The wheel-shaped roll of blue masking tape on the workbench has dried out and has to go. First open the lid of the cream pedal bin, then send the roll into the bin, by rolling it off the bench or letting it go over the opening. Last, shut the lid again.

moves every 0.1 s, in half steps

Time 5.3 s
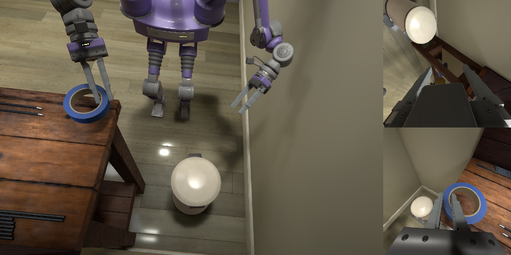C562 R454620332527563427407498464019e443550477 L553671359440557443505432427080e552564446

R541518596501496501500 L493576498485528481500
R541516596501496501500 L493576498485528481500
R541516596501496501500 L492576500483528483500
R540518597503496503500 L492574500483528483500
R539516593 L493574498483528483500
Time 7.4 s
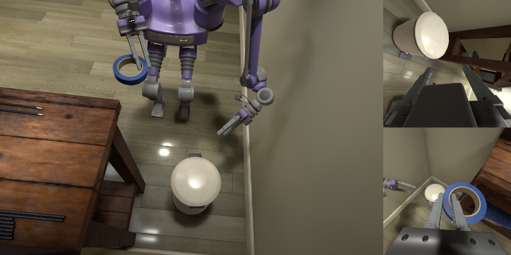C562 R472636373529565429409497460019e440554511 L549721358433561457451420464080e563603423

R500546500e500542497 L500546500e499544499
R500542500e499542499 L500542500e499542499
R500542500e499544501 L500542500e497542497
R499542499e499546501 L500542500e496540498
R499542499e499544501 L500544500e497542497
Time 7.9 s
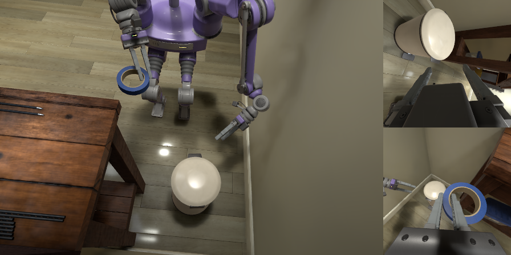C562 R472649373528565430409496460019e440566510 L549733358433560457451420464080e563615423

R500538500e499544501 L500540500e497538497
R500538500e497546503 L500538500e497538497
R500542500e497548503 L500542500e496540496
R500542500e497546500 L499542499e496540496
R500536500e497544503 L500536497e496536496
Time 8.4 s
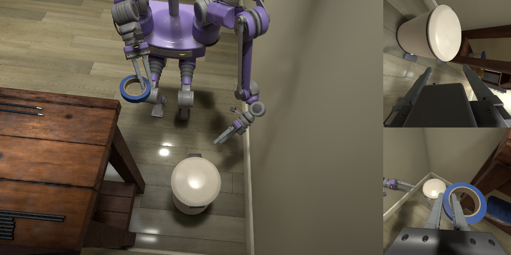C562 R472660373528565430409496460019e439578510 L549745358433561457451420464080e562626422

R500536500e496546504 L500536500e497536497
R500538500e497546503 L500538500e499536496
R500536500e497542503 L500536500e499536496
R500530500e496542507 L500530500e497530497
R500520503e497532508 L500520500e497520500
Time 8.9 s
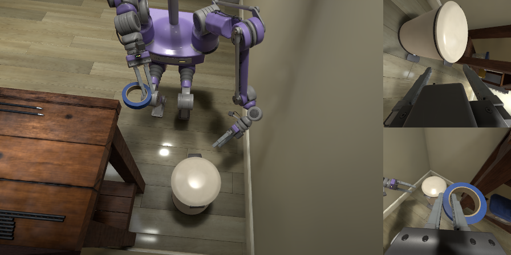C562 R472669373528565430409496460019e438590512 L549754358433561457451420464080e562635421

Re498514504 L501508501
hold
L500502500
hold
hold
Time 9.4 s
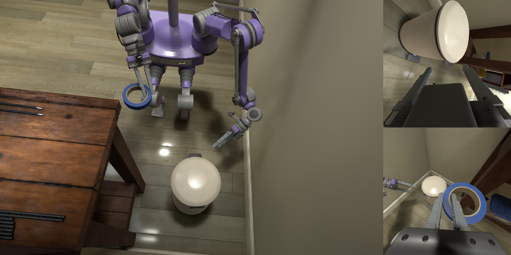C562 R472670373528565430409496460019e437592512 L549755358433560457451420464080e561636421

L492506500499504499462
L483512500494510497500
L472520499489516497500
L460528499486520497500
L448538497483524494500
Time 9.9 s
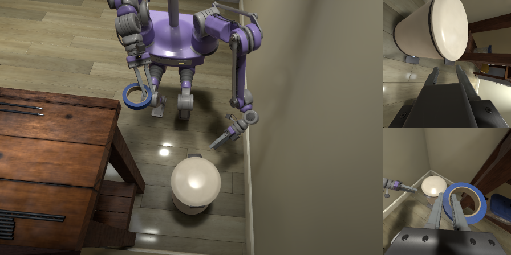C562 R472670373528565430409496460019e437592512 L543759358430559460446419475042e560641418

L441544493483524494500
L441546487487518495500
L445544483492512497500
L457534483
L466526485
